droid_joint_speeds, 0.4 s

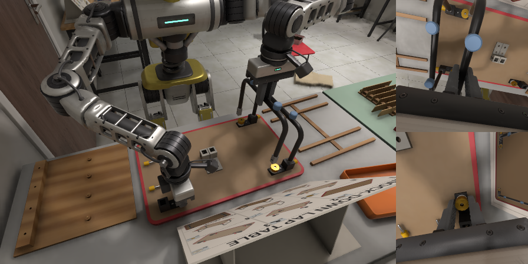R joints 79 21 -92 71 82 -81 -45, 525 -103 39, 0 0 -100, 99 11 0, 25. L joints 108 47 -96 113 -76 92 -112, 396 175 217, 0 0 -100, 6 -100 0, 13. Torso joints 376. Base. Camera 813 -124 591, -67 17 -72, 27 96 -2

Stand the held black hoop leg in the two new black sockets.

[-0.02, 0.00, 0.04, 0.00, -0.03, -0.02, 2.00, 1.00, 0.00, 0.00, 0.00, 0.00, 0.00, 0.00, 0.00, 1.00, -0.001, 0.000, 0.000, 0.000]
